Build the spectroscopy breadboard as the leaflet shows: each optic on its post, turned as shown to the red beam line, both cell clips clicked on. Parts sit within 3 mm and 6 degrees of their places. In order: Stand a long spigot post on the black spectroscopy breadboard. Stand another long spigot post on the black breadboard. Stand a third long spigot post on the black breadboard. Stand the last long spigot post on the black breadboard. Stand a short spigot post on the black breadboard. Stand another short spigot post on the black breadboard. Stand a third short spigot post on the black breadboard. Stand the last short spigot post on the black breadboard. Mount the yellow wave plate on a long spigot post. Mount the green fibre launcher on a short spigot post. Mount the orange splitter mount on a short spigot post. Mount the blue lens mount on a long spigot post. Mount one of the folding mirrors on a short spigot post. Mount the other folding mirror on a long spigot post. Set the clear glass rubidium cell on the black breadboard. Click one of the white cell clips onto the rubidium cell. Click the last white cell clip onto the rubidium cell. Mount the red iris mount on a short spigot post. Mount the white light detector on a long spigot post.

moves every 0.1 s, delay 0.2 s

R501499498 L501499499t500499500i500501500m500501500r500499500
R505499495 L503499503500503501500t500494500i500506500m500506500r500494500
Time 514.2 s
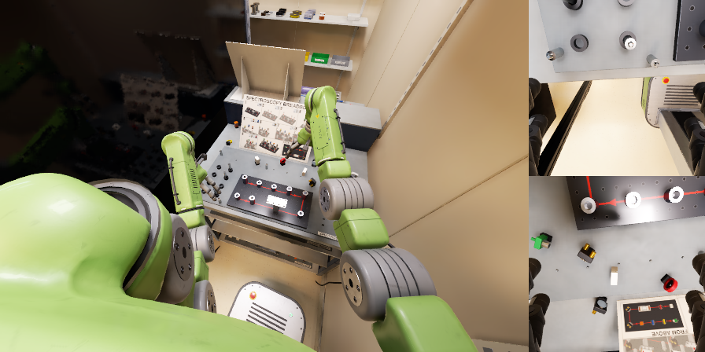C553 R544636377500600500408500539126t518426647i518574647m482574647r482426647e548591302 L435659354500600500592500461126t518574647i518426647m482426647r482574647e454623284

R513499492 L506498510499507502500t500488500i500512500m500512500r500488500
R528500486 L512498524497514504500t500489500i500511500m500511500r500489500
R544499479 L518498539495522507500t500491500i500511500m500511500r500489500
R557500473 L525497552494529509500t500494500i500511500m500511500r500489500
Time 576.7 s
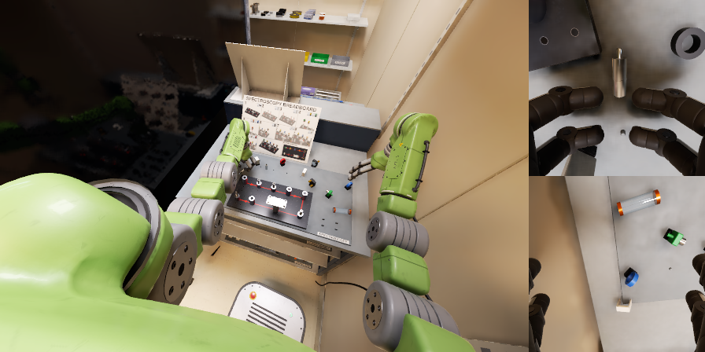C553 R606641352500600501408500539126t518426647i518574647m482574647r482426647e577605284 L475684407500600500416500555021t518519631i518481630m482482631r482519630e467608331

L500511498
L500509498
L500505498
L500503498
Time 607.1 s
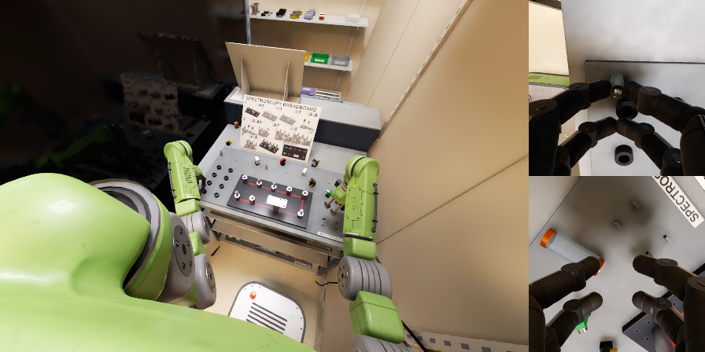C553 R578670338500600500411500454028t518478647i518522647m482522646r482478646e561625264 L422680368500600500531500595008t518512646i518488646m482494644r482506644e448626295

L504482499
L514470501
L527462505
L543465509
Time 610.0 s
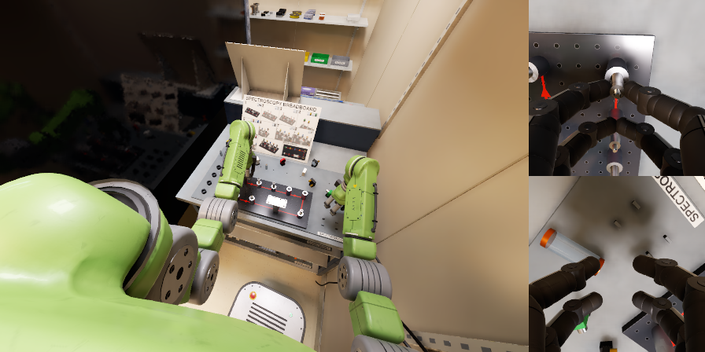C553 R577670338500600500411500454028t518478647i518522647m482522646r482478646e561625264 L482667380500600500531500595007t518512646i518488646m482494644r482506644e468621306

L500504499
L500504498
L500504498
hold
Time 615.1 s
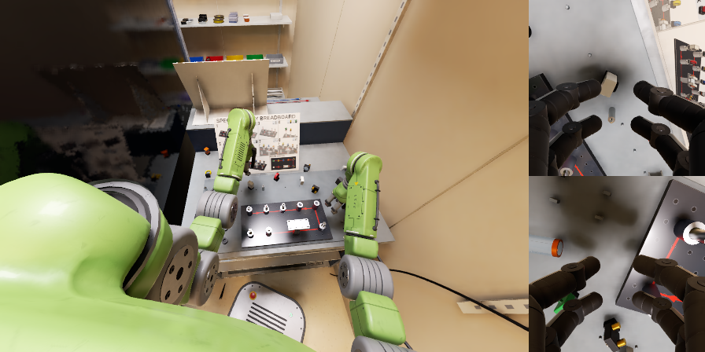C553 R577666338500600500411500455028t518478647i518522647m482522646r482478646e560623265 L481655380499600500531501595027t518522646i518479646m482479646r482521646e468614307

hold
hold
R509497496 L508499496500494500500
R519495493 L517500494500486500500
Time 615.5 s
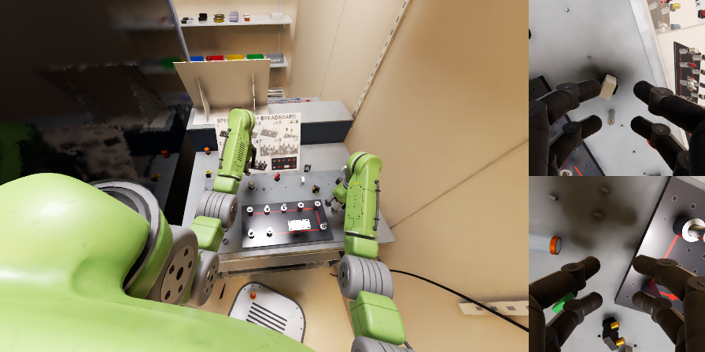C553 R577666338500600500411500454028t518478647i518522647m482522646r482478646e561623265 L481655380499600500531501595027t518522646i518479646m482479646r482521646e469614307

R534493489 L533504490501474500500e513506497
R544494486 L545510486501465500500e517509494
R540496486 L546523484500463500500
R528498490 L538534487500468500500
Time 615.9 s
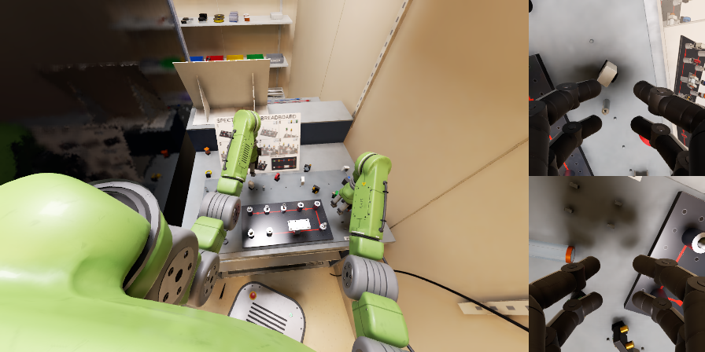C553 R587664335500600500411500454028t518478647i518522647m482522646r482478646e566621263 L491657377499600500505500600027t518522646i518479646m482479646r482521646e474617305

R513500495 L523533492500479499500
L509524496501490499500
R498499499 L501513498
R498498499
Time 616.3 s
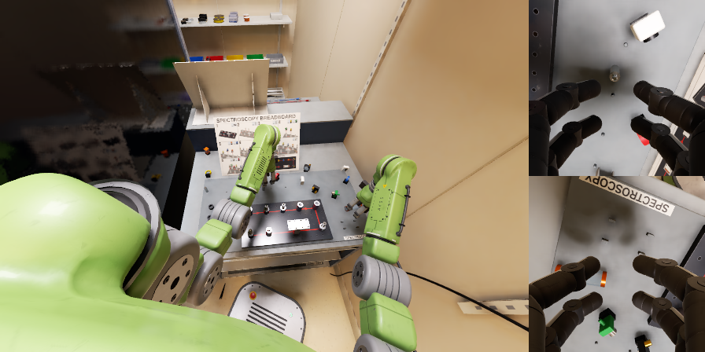C553 R597663332499600500411500454028t518478647i518522647m482522646r482478646e567621263 L504669373499600500467500594027t518522646i518478646m482479646r482521646e476625303

hold
hold
L500502500
L500507500500500499500
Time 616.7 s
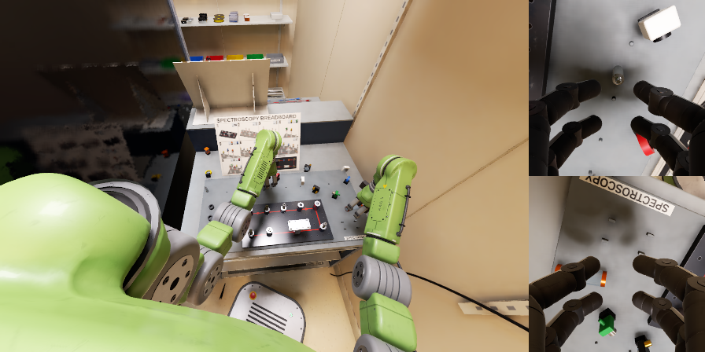C553 R597663332500600500411500454028t518478647i518522647m482522646r482478646e568621263 L505671373499600500465500594027t518522646i518478646m482479646r482521646e477625303

L500514500
L499518499
L499515499
L499510499
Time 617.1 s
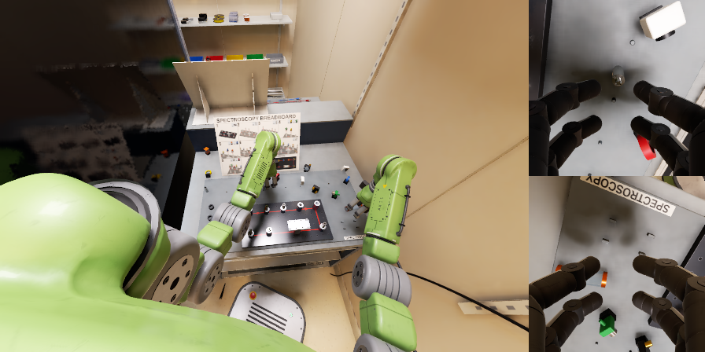C553 R597663332500600500411500454028t518478647i518522647m482522646r482478646e568621263 L505676373500600500465500594027t518522646i518478646m482479646r482521646e476627302

L500504499
hold
hold
hold
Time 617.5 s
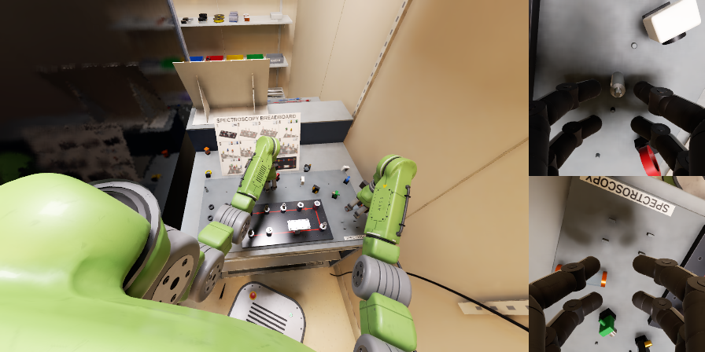C553 R597663332500600500411500454028t518478647i518522647m482522646r482478646e568621263 L505680373500600500465500594027t518522646i518478646m482479646r482521646e476628302

hold
L499500499
L498500499
hold
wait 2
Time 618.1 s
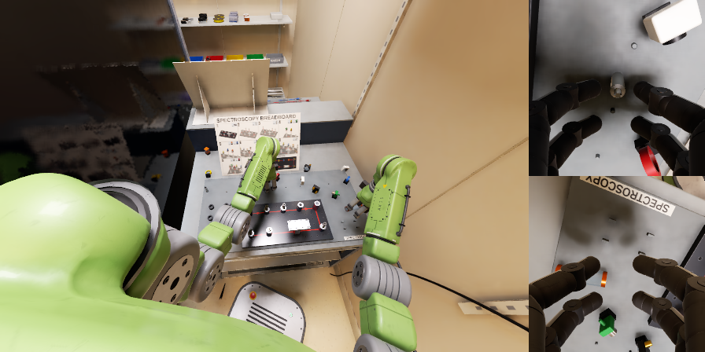C553 R597663332500600500411500454028t518478647i518522647m482522646r482478646e568621263 L504680373500600500465500594027t518522646i518478646m482479646r482521646e476629302

Lt500496500i500505500m500505500r500495500
Lt500490500i500511500m500510500r500489500
Lt500496500i500503500m500502500r500497500
Lt500496499i500507498m500506498r500494498
Lt500499500i500502500m500502500r500498500
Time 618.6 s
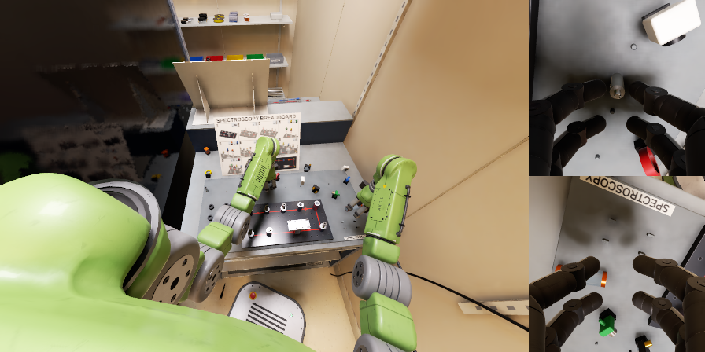C553 R597663332500600500411500454028t518478647i518522647m482522646r482478646e568621263 L504680373500600500465500594013t518515646i518485647m482485646r482515647e476629302

Lt500497501i500504501m500503501r500496501
Lt500497501m500502501
Lt500500499i500502500m500501500r500499500
Lt500496498i500508496m500506497r500494497
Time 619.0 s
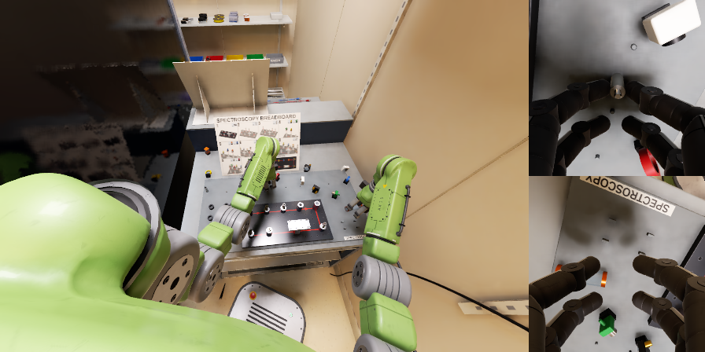C553 R597663332500600500411500454028t518478647i518522647m482522646r482478646e568621263 L504680373500600500465500594010t518513647i518487647m482487647r482512647e476629302

Lt500493496i500513493m500511495r500489494
Lt500491496i500514493m500512494r500488494
Lt500489496m500509496r500491496
Li500513495
